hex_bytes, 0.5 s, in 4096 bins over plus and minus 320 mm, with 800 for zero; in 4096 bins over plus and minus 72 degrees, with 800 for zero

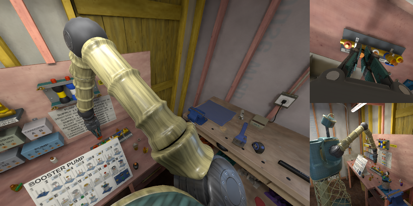R -442 656 514, -1 100 3, 74 -1 67, 11. Base. Head -49 35. Camera 821, 0 58 81, 100 0 0

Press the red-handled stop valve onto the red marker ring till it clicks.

79E6CE82D8027E5809FFF800800800800800
